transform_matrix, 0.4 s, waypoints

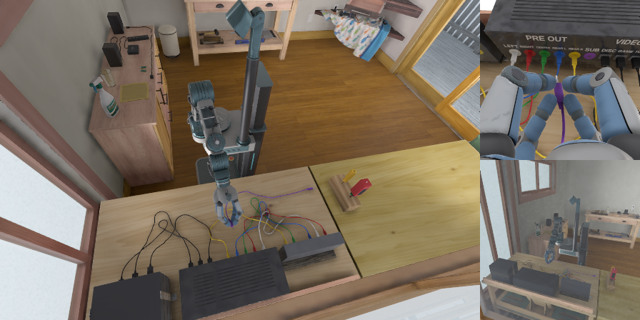R 123 659 177, -5 75 -66, 73 -42 -53, 21, tips 0 -21 155, 17 0 155, 0 20 156, -19 0 155. Base. Camera 213 961 1083, -18 -54 -82, -97 23 7
matrix: 0.679 0.732 -0.049 0.123 0.511 -0.424 0.747 0.659 0.527 -0.533 -0.663 0.177; gripper: 0.021; thumb: 0.000 -0.021 0.155; index: 0.017 0.000 0.155; middle: 0.000 0.020 0.156; ring: -0.019 0.000 0.155
base: 0.000 0.000 0.000

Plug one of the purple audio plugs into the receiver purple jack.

matrix: 0.754 0.653 0.073 0.174 0.422 -0.566 0.708 0.718 0.504 -0.503 -0.702 0.112; gripper: 0.018; middle: 0.000 0.017 0.154; ring: -0.016 0.000 0.154
